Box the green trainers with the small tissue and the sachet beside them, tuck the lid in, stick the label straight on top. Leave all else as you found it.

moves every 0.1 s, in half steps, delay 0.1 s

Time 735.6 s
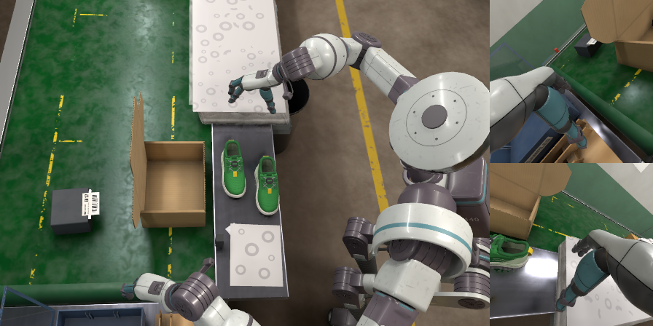C559 R532836499500600500405500532119t521487652i530630654m506630655e633832561 L464841337501600500595500467119t521513652i530370654m506370654e568831258

hold
R500498500 L500498500
R500490500e504482502 L500490500e500490500
R500480500e506466506 L500480500e502480499
R501470502e507454505 L500470500e502472499
R502464499e506452503 L503464501e503468501
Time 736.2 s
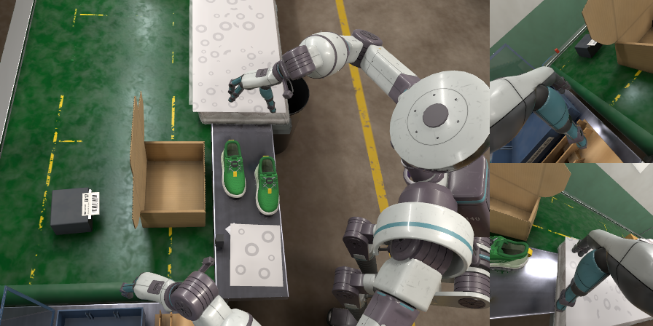C559 R532834499500600500405500532119t521487652i530630654m506630655e634828562 L464838337501600501595500467119t521513652i530370654m506370654e568829258

R500454500e506444503 L500456500e501460502
R500448500e505442501 L500448500e499456503
R500444500e504440502 L500442500501500502500e498454504
R500444500501500502500e504442502 L500444500e499454503
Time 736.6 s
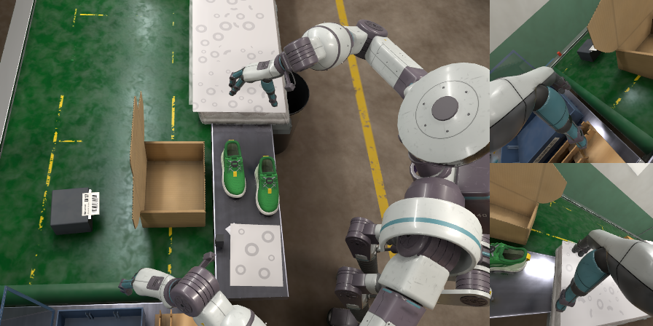C559 R533825499500600500405500532119t521487652i530630654m506630655e635817562 L465829337501600500594499467119t521513652i530370654m506370654e567821259

R500452500e505446501 L500452500e499456503
R500454500e504450500 L500454500e499458503
R498452501e504448500 L500452500e499456503
R500452500e504448500 L500452500e499456503
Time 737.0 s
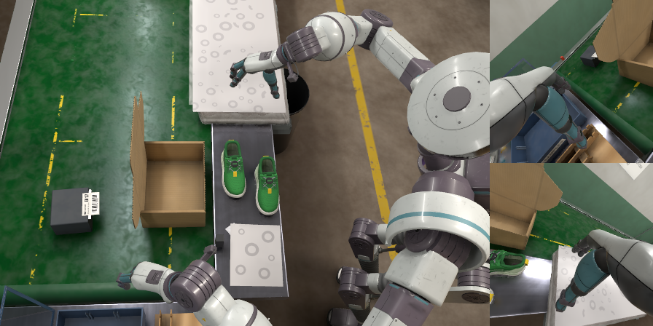C559 R533814499500600501405500532119t521487652i530630654m506630655e635805562 L464818337500600501594500467119t521513652i530370654m506370654e567812259

R500456500e507450500 L500456500e501456502
R500456500e507448500 L500456500e501456502
R500452500e507446500 L500452500e499456503
R500448500e506446499 L500448500e499454503
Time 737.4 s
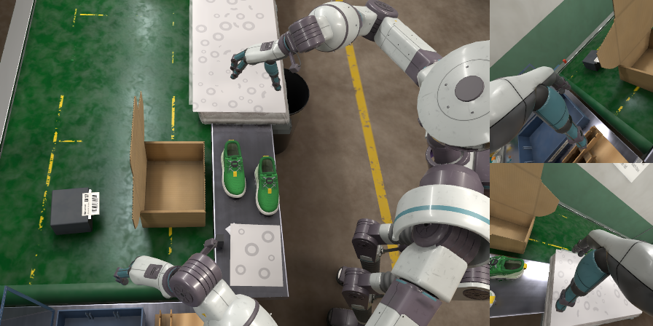C559 R532804499500600501405500532119t521487652i530630654m506630655e636794562 L464809337500600501594500467119t521513652i530370654m506370654e567803260

R500448500e506446499 L500450500e499454503
R500452500e509446499 L500454500e501454502
R500454500e509446499 L500454500e504456502
R500452500499500503500e511444498 L500450500501500502500e504454502
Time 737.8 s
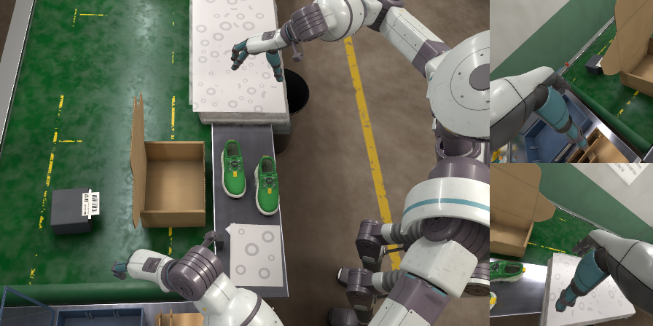C559 R532794499500600500405500532119t521487652i530630654m506630655e637783562 L464798337500600501594500467119t521513652i530370654m506370654e567793261

R500452500e511446498 L500452500e504454502
R503458501e510448497 L500458500e504456502
R500456500e509448495 L500456500e503458505
R500454500e509444495 L499454498e505456504
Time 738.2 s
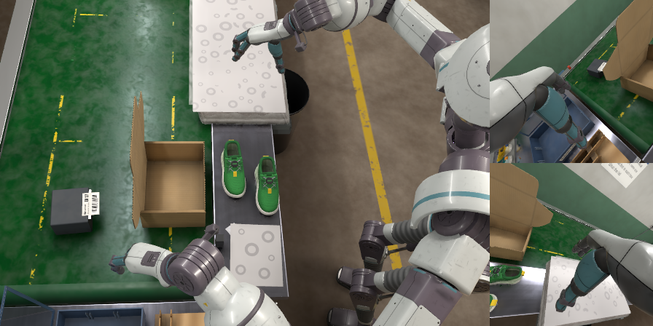C559 R532784499499600500405499532119t521487652i530630654m506630655e639772562 L464789337499600501594501467119t521513652i530370654m506370654e568784261

R499456498e510444494 L499454498e505454504
R502456499e512444493 L502456499e506456506
R502456499e514442492 L503456501e508456507
R500456500e516440491 L500458500e508454507
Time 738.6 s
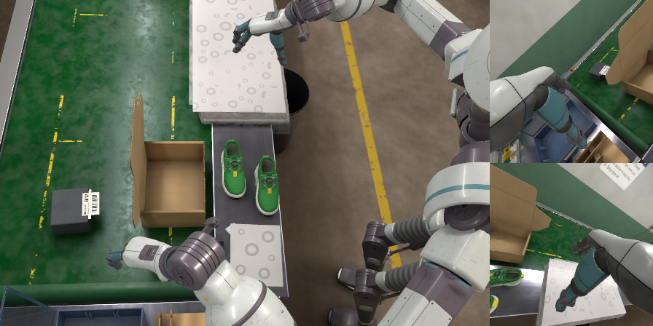C559 R532774499499600500405499532119t521487652i530630654m506630655e642757560 L464778337499600501594501467119t521513652i530370654m506370654e569772263

R501458502e517442490 L500460500e510456508
R501464502e519444489 L500464500e511458510
R500470500500500500500e521446488 L500470500e512462512
R500480500e520452486 L500480500e512468512
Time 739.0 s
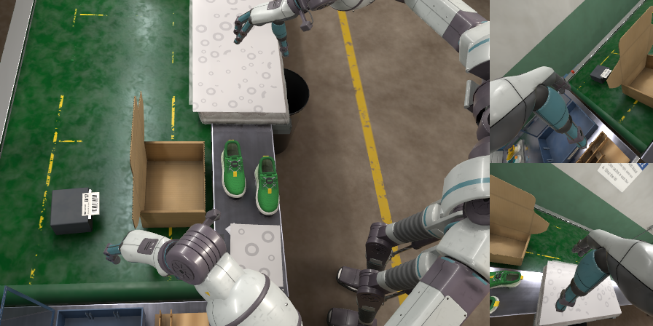C559 R533766499499600500405499532119t521487652i530630654m506630655e645748558 L464770337499600501594501467119t521513652i530370654m506370654e571765264

R500492500499500498500e515468489 L500492500499500498500e509480511
R500504500e508486493 L500506500e503494510
R498510501499500498500 L498512501499500498500
hold
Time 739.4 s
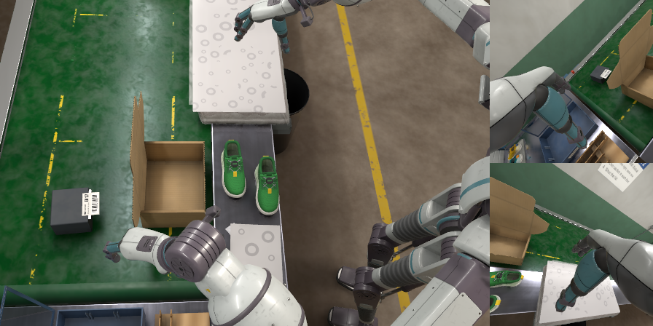C559 R533764499500600500405500532119t521487652i530630654m506630655e648741556 L465769337501600501594500467119t521513652i530370654m506370654e573761266

hold
hold
hold
B500499502
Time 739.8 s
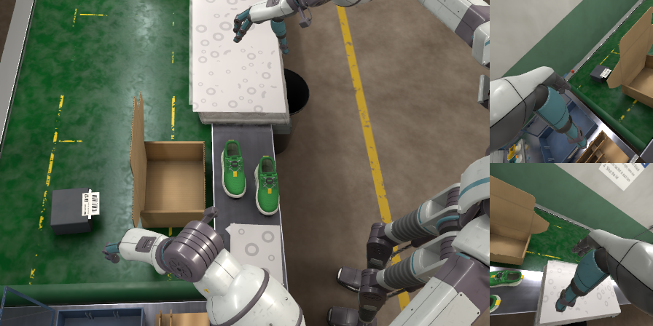C559 R532765499501600500405501532119t521487652i530630654m506630655e648742556 L464770337501600501594500467119t521513652i530370654m506370654e573762266

B502495506
B505488514
B508482521
B511476528
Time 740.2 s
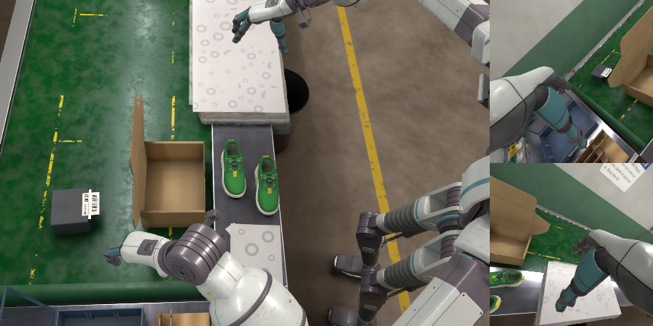C559 R531765498500600500405500530119t521487652i530630654m506630655e645741558 L465770335500600501595500469119t521513652i530370654m506370654e575762267

B513472533
B514468538
B515466542
B516464544
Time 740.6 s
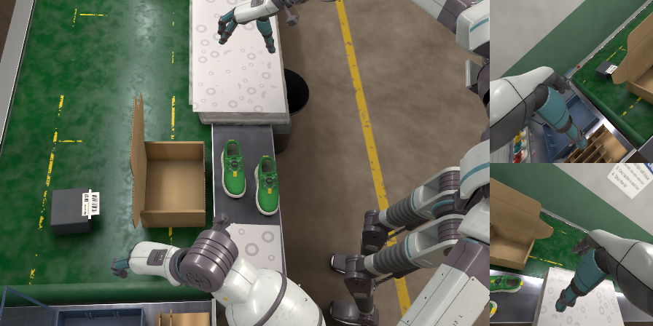C559 R520765498500600500402500522119t521487652i530630654m506630655e629741567 L470769329500600501597500478119t521513652i530370654m506370654e586762271

B517464545
B517464544
B516466542
B514468538
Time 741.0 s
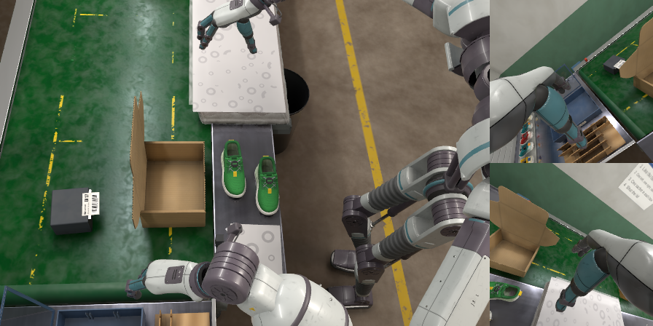C559 R505765494500600500400500507119t521487652i530630654m506630655e599741579 L480769319500600501600500492119t521513652i530370654m506370654e604762279

B512472534
B510476528
B508482522
B506488515
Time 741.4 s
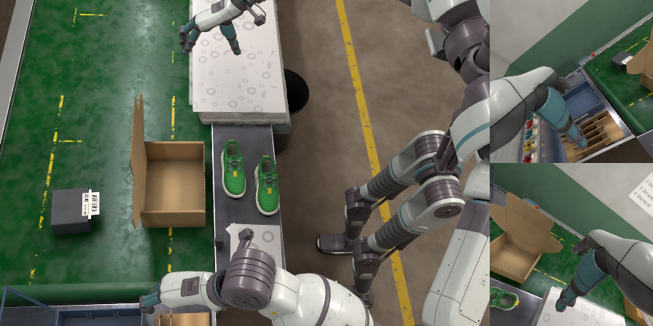C559 R496765490501600500400501499119t521487652i530630654m506630655e586741582 L485769315500600501600500500119t521513652i530370654m506370654e611762284

B503494508
hold
hold
hold
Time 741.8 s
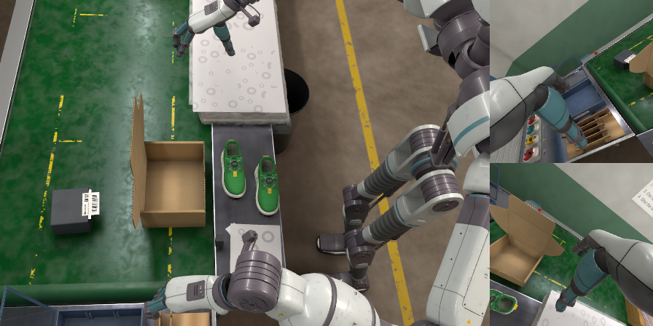C559 R492765489501600500400501496119t521487652i530630654m506630655e580741583 L487769313500600501600500503119t521513652i530370654m506370654e614762286

hold
L499500503
hold
hold
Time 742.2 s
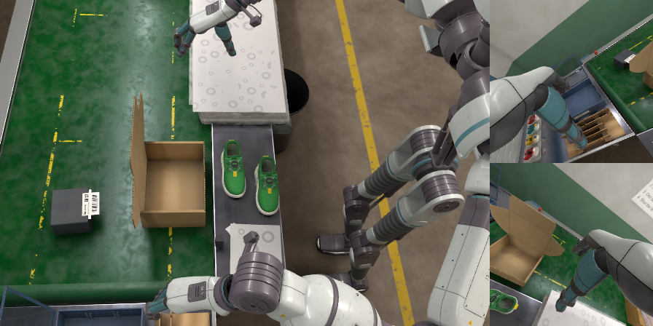C559 R493765489500600500400500496119t521487652i530630654m506630655e580741583 L488769313500600501600500503119t521513652i530370654m506370654e614762286

hold
L502500499
R502500499
R501504497497500499500
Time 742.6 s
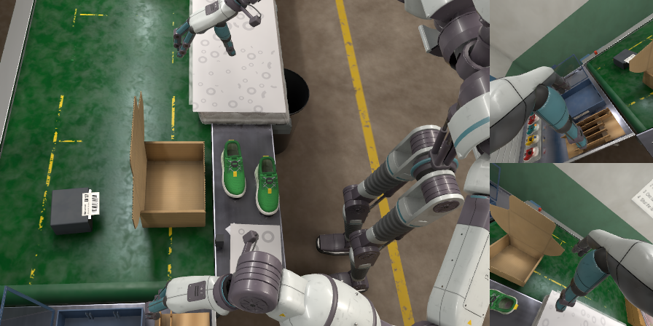C559 R493765489500600500400500496119t521487652i530630654m506630655e580741583 L488769313500600501600500503119t521513652i530370654m506370654e614762286

R502506492492502498500
R505510485488504495500
R510512478483506494500e504504502
R512514472477508493500e507504505
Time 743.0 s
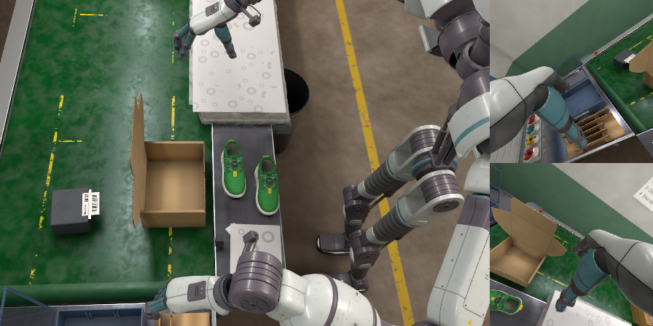C559 R494766487502600495400502497119t521487652i530630654m506630655e580743583 L488769313500600501600500503119t521513652i530370654m506370654e614762286

R514514469473510490500e510506506
R518516464469512486500e510510506
R520518458463514484500e513514506
R522518455459516482500e514516508
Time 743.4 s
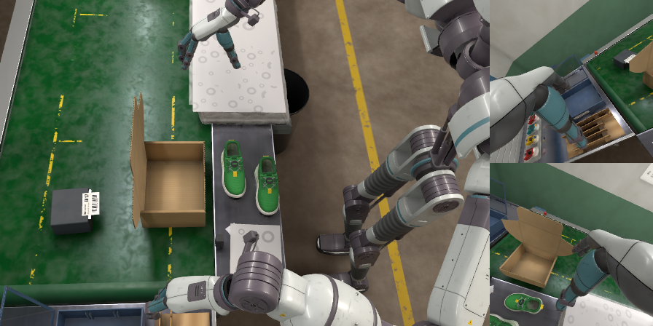C559 R497769479508597476400509503119t521487652i530630654m506630655e582744584 L488769313500600501600500503119t521513652i530370654m506370654e614761286

R525510451455518478500e517514509
R526510450452522473500e518516508
R528506449450524469500e519518509
R528502449448528466500e520520511
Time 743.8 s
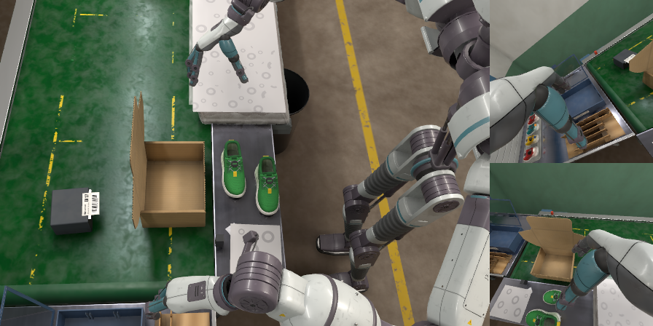C559 R503771468518583447404527511119t521487652i530630654m506630655e585747586 L488769313500600501600500503119t521513652i530370654m506370654e614761286

R527498452444530459500e522520510
R523490456442534455500e525520511
R519482461439536450500e528518512
R518484467440538445500e528520512
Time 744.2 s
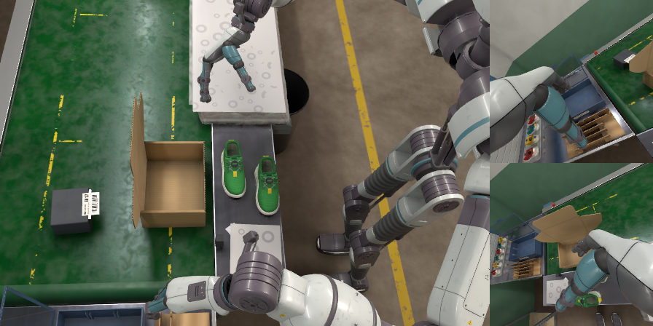C559 R508769456521550416419557514119t521486652i530630654m506630654e589751587 L488769313500600501600500503119t521513652i530370654m506370654e614761286

R510478473439540439500e527520510
R503476482438540434500e528520512
R497480490438540430500e528520512
R490482499439540427500e529518511
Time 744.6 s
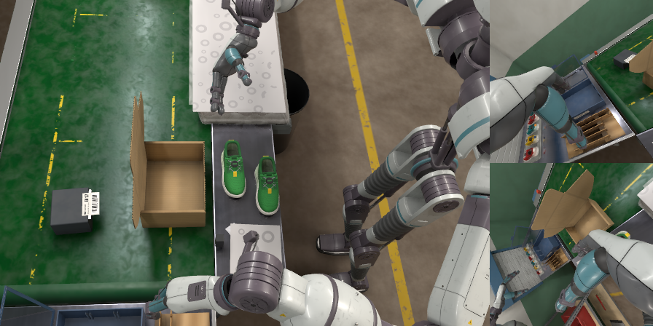C559 R510762450505503400454589500119t521486652i530630654m506630654e594755590 L488769313500600501600500503119t521513652i530370654m506370654e614762286

R484486509440542424500e529516511
R481492518439540420500e532516511
R477504525440538417500
R473506532439538415500
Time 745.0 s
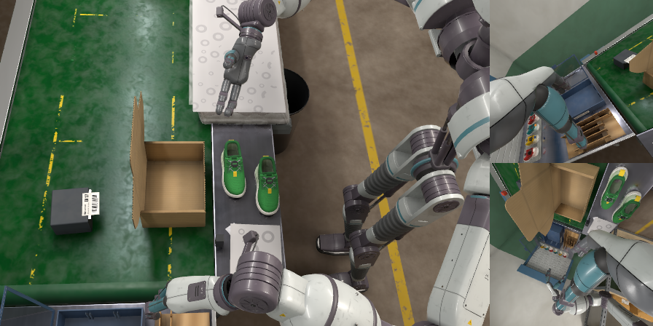C559 R505758451467468411503594465119t521486652i530630654m506630654e600758592 L488770313500600501600500503119t521513652i530370654m506370654e614762286

R471518538441538414500
R471530542439538415500
R473536546440536417500
R477544548440534417500
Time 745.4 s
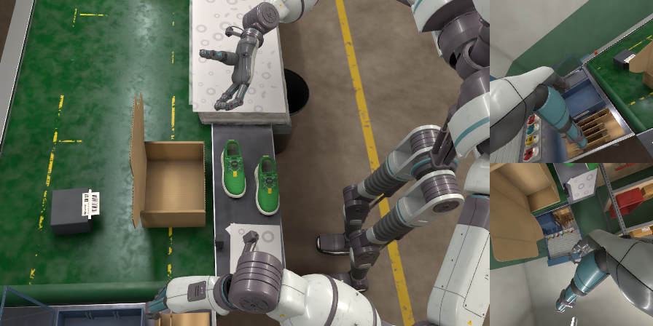C559 R497761460425470442535556425119t521486652i530630654m506630654e606760594 L488769313500600501600500503119t521513652i530370654m506370654e614762286

R481550551442534420500
R483556550441534423500
R487560549443534427500
R493564548444534428500
